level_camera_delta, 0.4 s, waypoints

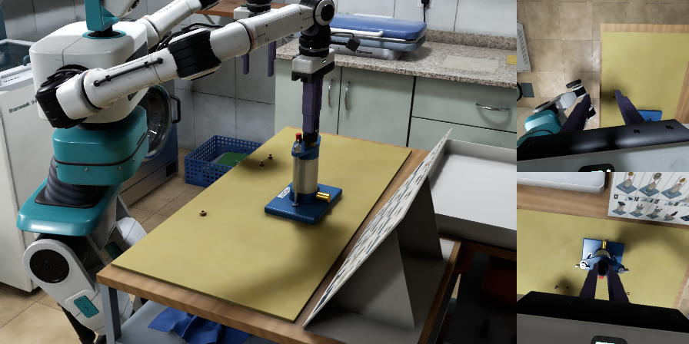R 123 497 1319, 0 100 0, -48 0 -88, 21. L 3 464 1658, 0 100 0, 96 0 -29, 60. Base. Camera 713, 0 42 91, 100 -1 0

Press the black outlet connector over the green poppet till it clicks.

R500513500500500500480 L500500500500500500500 B500500500
